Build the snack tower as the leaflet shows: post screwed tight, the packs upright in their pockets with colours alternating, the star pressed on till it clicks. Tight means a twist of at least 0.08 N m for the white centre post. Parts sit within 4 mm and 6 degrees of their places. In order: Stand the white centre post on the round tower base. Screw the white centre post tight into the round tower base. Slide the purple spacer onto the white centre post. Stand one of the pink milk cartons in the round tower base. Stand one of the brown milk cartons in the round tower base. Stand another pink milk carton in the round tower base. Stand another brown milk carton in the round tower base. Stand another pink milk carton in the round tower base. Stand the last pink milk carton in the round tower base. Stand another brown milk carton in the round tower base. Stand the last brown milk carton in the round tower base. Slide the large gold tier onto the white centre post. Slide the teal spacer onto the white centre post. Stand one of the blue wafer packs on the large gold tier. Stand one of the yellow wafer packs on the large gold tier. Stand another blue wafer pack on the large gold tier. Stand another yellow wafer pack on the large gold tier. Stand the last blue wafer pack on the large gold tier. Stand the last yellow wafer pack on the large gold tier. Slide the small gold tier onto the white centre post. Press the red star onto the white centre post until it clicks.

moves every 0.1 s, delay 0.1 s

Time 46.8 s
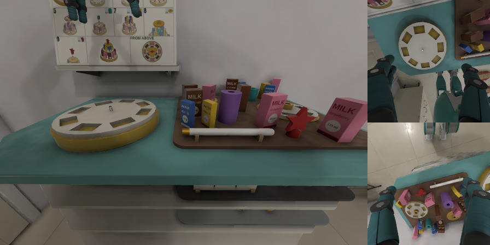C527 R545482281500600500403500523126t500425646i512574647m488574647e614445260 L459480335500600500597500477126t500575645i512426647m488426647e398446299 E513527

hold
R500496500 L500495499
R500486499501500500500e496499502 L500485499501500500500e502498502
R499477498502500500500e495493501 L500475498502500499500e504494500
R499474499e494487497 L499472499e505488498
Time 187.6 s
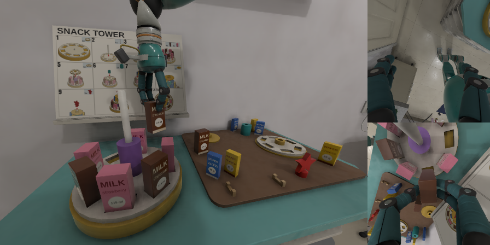C518 R477516336500600500428500569025t500478645i512519647m488520646e550439320 L405488222500600500582500557126t500575645i512426647m488426647e390448151 E465518

R451495492500493501500
R452501492500493501500
R455506493501494500500e456513487
R466515495501496500500e465514489
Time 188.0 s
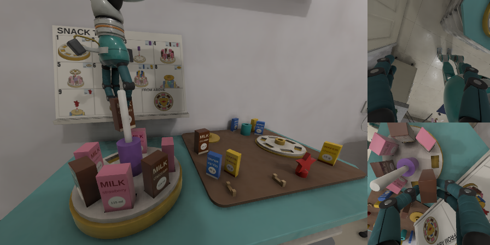C518 R456515333500600499421500561025t500478645i512519647m488520646e530443317 L405488222500600500582500557126t500575645i512426647m488426647e390448151 E465518

R480523497e479515494
R492528499
R497529500
R500530500
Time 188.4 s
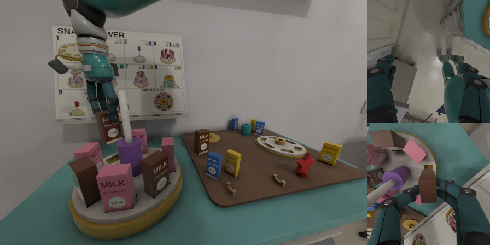C518 R448525331500600500419500559025t500478645i512519647m488520646e519450314 L405488222500600500582500557126t500575645i512426647m488426647e390448151 E465518

R500526500
R500516500
R500507499
hold
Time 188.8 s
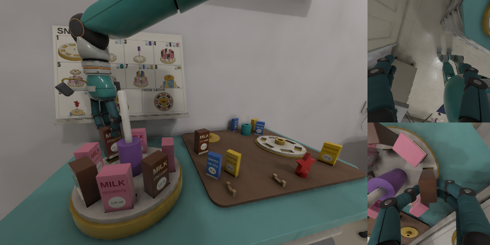C518 R448535331500600500419500559025t500478645i512519647m488520646e518456315 L405488222500600500582500557126t500575645i512426647m488426647e390448151 E465518

hold
hold
R500500500501500501500
R501501498504500502500
R502503497506501502500
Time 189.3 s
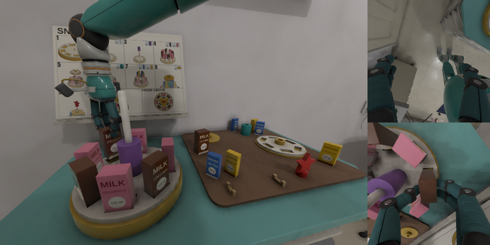C518 R448535331499600501419499559025t500478645i512519647m488520646e518456315 L405489222500600500582500557126t500575645i512426647m488426647e390448151 E465518

R502503496506501502500e504488499
R502503495506500503500
R502502494507500503500
R502502496505500502500
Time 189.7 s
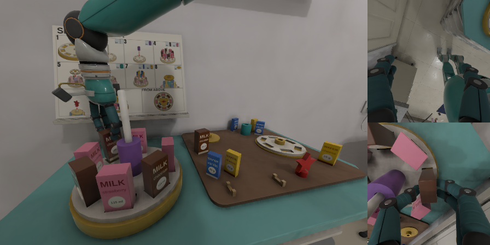C518 R448536330495599510420490559025t500478645i512519647m488520646e520451315 L405488222500600500582500557126t500575645i512426647m488426647e390448151 E465518

R501503498
R501503498
R501502497
R500500499498500499500
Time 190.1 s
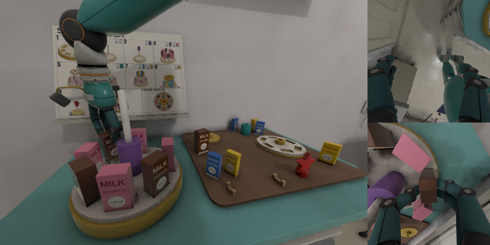C518 R449537328494599515420486559025t500478645i512519647m488520646e521449315 L405488222500600500582500557126t500575645i512426647m488426647e390448151 E465518

R498500502495500498500
R498502505493500497500
R498503506493500497500
R498503505494500498500
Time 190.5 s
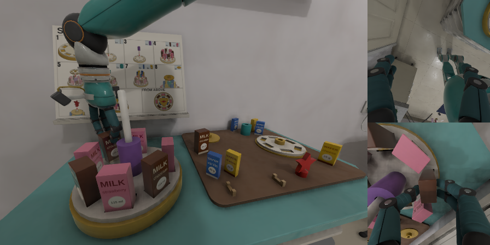C518 R449538329496600508420492560025t500478645i512520647m488520646e520453315 L405488222500600500582500557126t500575645i512426647m488426647e390448151 E465518

R498502505495500498500
R499503504496500498500
R499505502
R500505501
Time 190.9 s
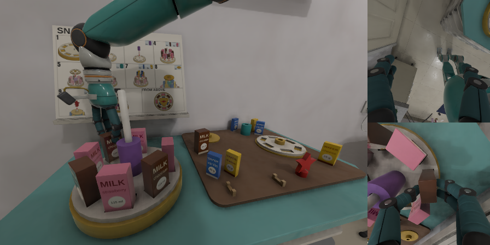C518 R448539331500600500420500560025t500478645i512519647m488520646e518458315 L405488222500600500582500557126t500575645i512426647m488426647e390448151 E465518

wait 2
R500501500t500507498i500494498m500494498
Rt500501500i500500501m500499500
Rt500499500i500501500m500502500
Rt500498500i500503500m500503500
Rt500497500i500504500m500504500
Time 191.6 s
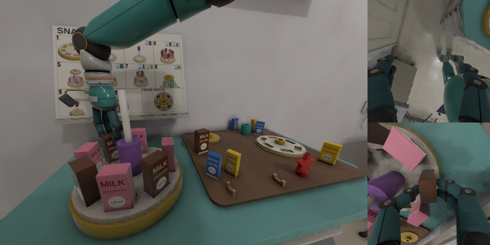C518 R448540331500600500420500560027t500476645i512521647m488521646e517459315 L405488222500600500582500557126t500575645i512426647m488426647e390448151 E465518

Rt500495500i500507500m500505500
Rt500496500i500505500
Rt500498500m500503500
hold
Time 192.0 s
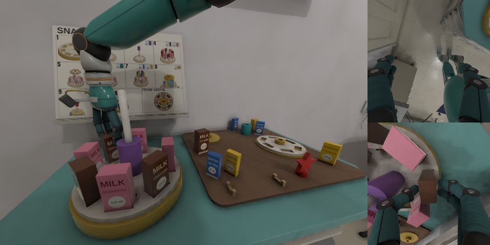C518 R448541331500600500420500560038t500471645i512527647m488526646e517459315 L405488222500600500582500557126t500575645i512426647m488426647e390448151 E465518

hold
R500493500
R500480500
R504466502e507478499
R510457504e514472500
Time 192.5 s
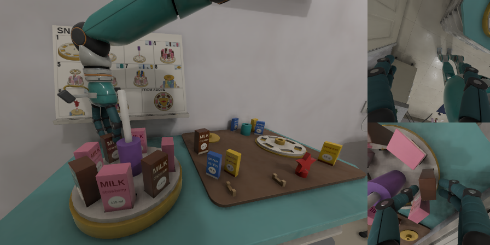C518 R448536331500600500420500560039t500471645i512527647m488527646e518457315 L405488222500600500582500557126t500575645i512426647m488426647e390448151 E465518

R521457507499501501500t500497500i500504500m500504500e526473505
R534466511498502502500e539476510
R544477515497504504500e551482513
R549489517495508508500e561491515
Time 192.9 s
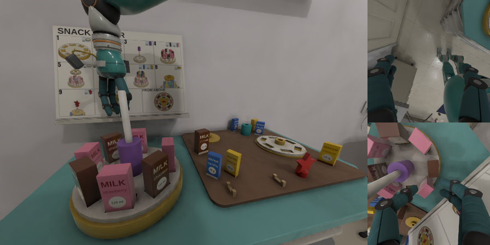C518 R457519334498600499421499561044t500469645i512530647m488530646e529445317 L405488222500600500582500557126t500575645i512426647m488426647e390448151 E465518

R550493519493510510500e566499513
R552496518491511511500e566503508
R551495518491511511500
R551495518491510510500
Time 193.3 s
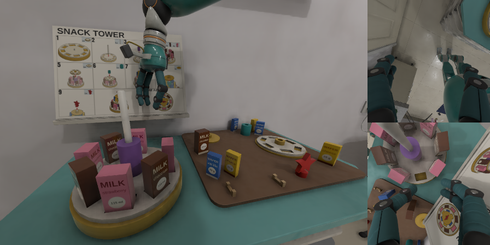C518 R478515342483598491431494572046t500468645i512531647m488531646e558443322 L405489222500600500582500557126t500575645i512426647m488426647e390448151 E465518

R552497518490510509500
R551496518490510510500
R551497518490510509500e543508489
R551500518490509508500e535507489
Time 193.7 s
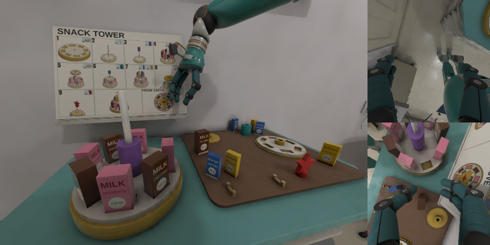C518 R501513350466592482444495582046t500468645i512531647m488531646e583448320 L405489222500600500582500557126t500575645i512426647m488426647e390448151 E465518

R545509516493506506500
R537522513
R526531509499501500500
R514538505
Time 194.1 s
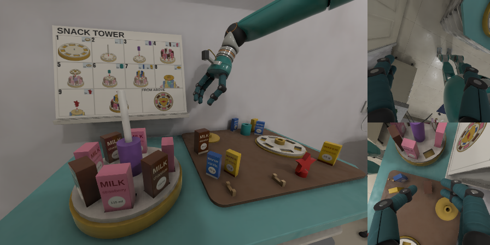C518 R520517357456586476452499588046t500468645i512531647m488531646e595451316 L405488222500600500582500557126t500575645i512426647m488426647e390448151 E465518

R506539502
R502534501
R500523500
R499510500
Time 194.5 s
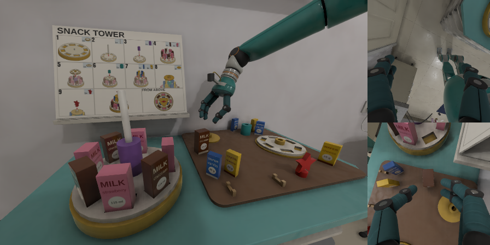C518 R524533358456586476452500588046t500468645i512531647m488531646e595457318 L405488222500600500582500557126t500575645i512426647m488426647e390448151 E465518

R500502500
Re499498500
hold
hold
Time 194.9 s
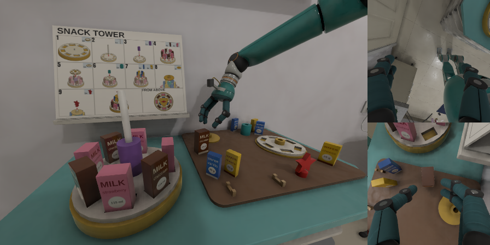C518 R524536358456587476452500588046t500468645i512531647m488531646e594458318 L405488222500600500582500557126t500575645i512426647m488426647e390448151 E465518

hold
R495508497500499500500
R490516494500498500500
R488520493
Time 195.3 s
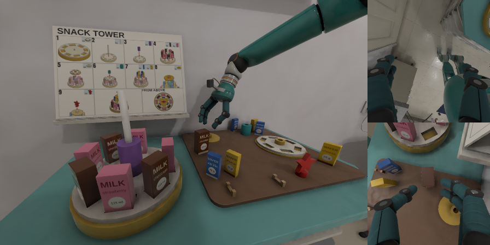C518 R523537358456587476452500588046t500468645i512531647m488531646e593459318 L405489222500600500582500557126t500575645i512426647m488426647e390448151 E465518

R489520494t500503500i500496500m500496500
R491518494i500497500m500498500
R493514496i500497500m500498500e494503503
R496507498t500510500i500490500m500491500e496501502
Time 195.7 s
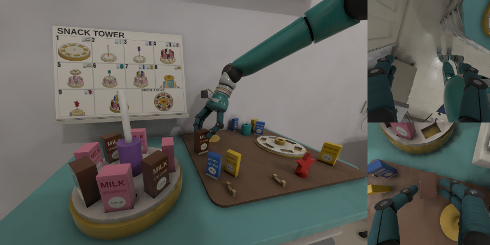C518 R519546355457587475451500587042t500470645i512529647m488529646e590462320 L405489222500600500582500557126t500575645i512426647m488426647e390448151 E465518

Rt500511500i500489500m500488500e499499500
Rt500502500i500498499m500499500
Rt500505498i500495498m500497499
R500501500t500512495i500491496m500493497
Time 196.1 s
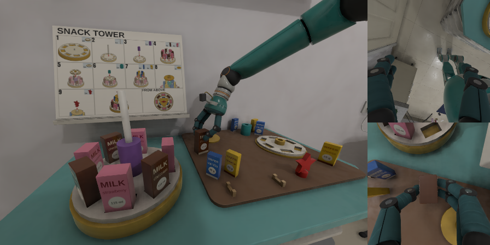C518 R518548354456587475451500587028t500477646i512522647m488522647e589462321 L405488222500600500582500557126t500575645i512426647m488426647e390448151 E465518

R500499500t500514495i500489497m500490497
R502489501i500489497
R504478503t500513496i500488497m500490497
R504469503
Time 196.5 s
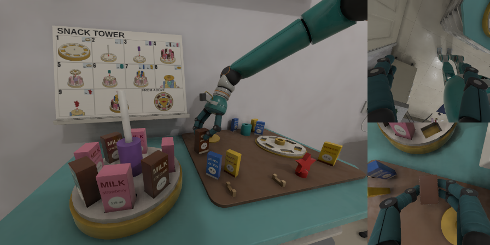C518 R518546354456587475451500587025t500479645i512521646m488522646e590461321 L405489222500600500582500557126t500575645i512426647m488426647e390448151 E465518

R503465501
R499462499
R493463497500501500500e503485495
R482475491500509499500e501486496
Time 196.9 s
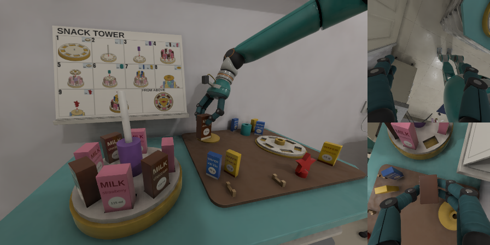C518 R519531355456587475451500587025t500479645i512521646m488521646e593456318 L405488222500600500582500557126t500575645i512426647m488426647e390448151 E465518

R473490485500517497500e498486497
R470501483501524496500e495488499
R470506483501528496500
R472509484501529497500
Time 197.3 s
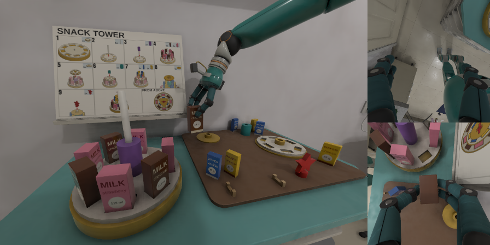C518 R509525350455589486472501596025t500479645i512521646m488521646e593450316 L405489222500600500582500557126t500575645i512426647m488426647e390448151 E465518

R473508485501528499500e482484502
R475508486501526500500
R477506487501524501500
R479507487500523502500e477491504
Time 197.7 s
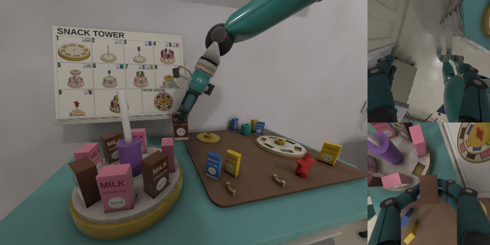C518 R497529344456590506513499599025t500479645i512521646m488521646e586444317 L405489222500600500582500557126t500575645i512426647m488426647e390448151 E465518

R480506488501523503500e480498505
R480507488501522503500e482508508
R479506489501521504500e483515510
R482511491501516503500
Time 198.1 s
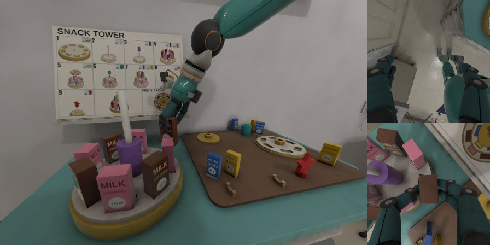C518 R488532338458588522545499589025t500479645i512521646m488521646e576443320 L405489222500600500582500557126t500575645i512426647m488426647e390448151 E465518

R485509493501510503500
R492506496
hold
hold
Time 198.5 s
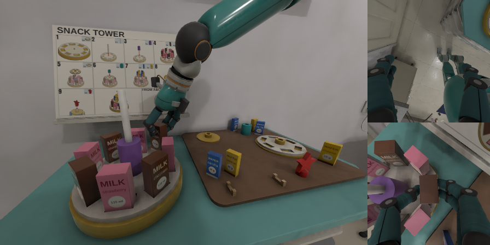C518 R482536335459586529559500581025t500479645i512521646m488521646e570447323 L405488222500600500582500557126t500575645i512426647m488426647e390448151 E465518

hold
hold
R501501501
R501502502497501500500
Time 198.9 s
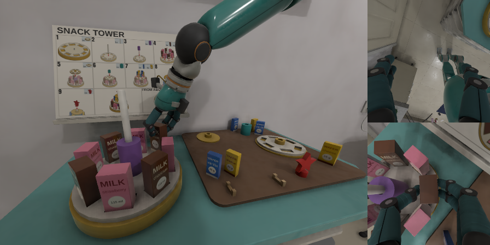C518 R482536336459586529559500581025t500479645i512521646m488521646e570447323 L405488222500600500582500557126t500575645i512426647m488426647e390448151 E465518

R500503503495501500500
R499504504494501500500
R499504504494500500500
R500503505493500500500
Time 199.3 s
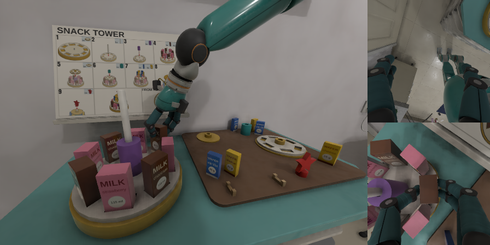C518 R482538337459588523560506580025t500479645i512521646m488521646e570448323 L405488222500600500582500557126t500575645i512426647m488426647e390448151 E465518

R501503505492500500500
R501503504494500500500
R500503502
R500503501
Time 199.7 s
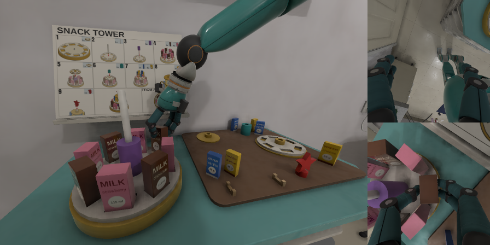C518 R482539339459590515560514579025t500479645i512521646m488521646e570449323 L405488222500600500582500557126t500575645i512426647m488426647e390448151 E465518

R499501503
R499500501503500500500
R500501497507500500500
R500502494508500499500
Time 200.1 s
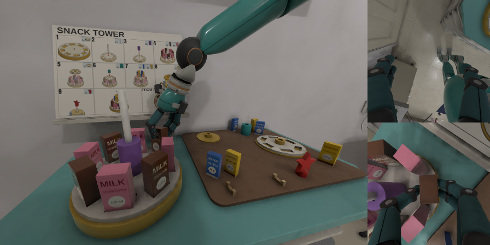C518 R481540339459590518560511579025t500479645i512521646m488521646e569449324 L405488222500600500582500557126t500575645i512426647m488426647e390448151 E465518

R500503494507500499500
R500503494506500500500
R500503495506500500500
R500503497
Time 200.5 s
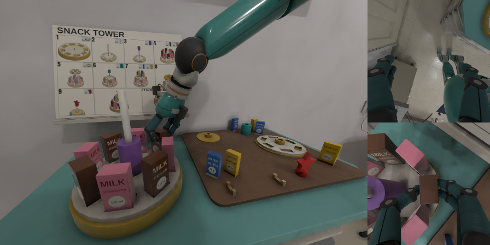C518 R482541337460588527560502580025t500479645i512521646m488521646e568450324 L405488222500600500582500557126t500575645i512426647m488426647e390448151 E465518

R500504498e502510502
R500504499e502507501
Re500503500
hold
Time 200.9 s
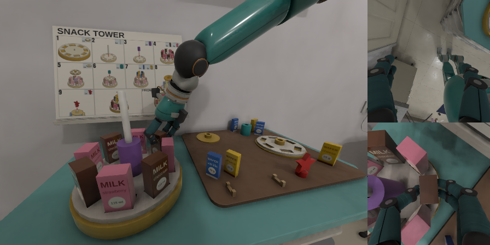C518 R481543336460587529560501580025t500479645i512521646m488521646e568453325 L405489222500600500582500557126t500575645i512426647m488426647e390448151 E465518

hold
R500500500500500500500
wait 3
R500500500
hold
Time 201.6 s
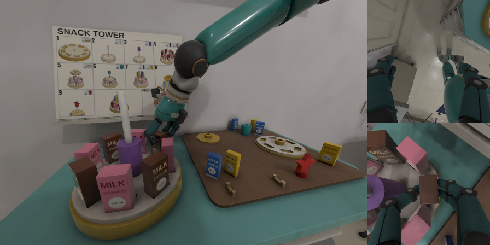C518 R481543336460587529560501580026t500479645i512521647m488522646e569453324 L405489222500600500582500557126t500575645i512426647m488426647e390448151 E465518

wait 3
Rt500508498i500494499m500494499
Rt500501500i500499500m500499500
Rt500499500i500501500m500501500
Rt500498500i500503500m500503500
Rt500497500i500504500m500504500
Rt500496500i500504500m500504500
Rt500496500m500502500
hold
Rt500498500i500501500m500501500
hold
R500494500
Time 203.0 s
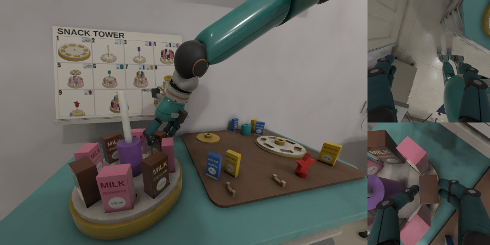C518 R481543336460587529560501580037t500472645i512527647m488527646e569453324 L405489222500600500582500557126t500575645i512426647m488426647e390448151 E465518

R500482500
R508475502500500499500t500494500i500506500m500506500
R525478506499500498500
R540486510498500497500t500495500i500505500
